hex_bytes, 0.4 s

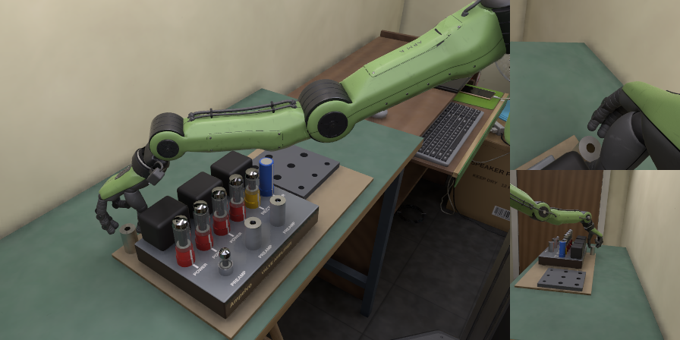R -267 583 631, -1 99 -10, -99 0 11, 40, tips 15 19 125, 24 75 126, 6 74 125, -10 40 66. Base. Camera 653, -1 58 81, 100 1 0

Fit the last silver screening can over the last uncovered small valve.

8067EE865800800800AF27FF84C8008007B88008007C1800800800800800800800
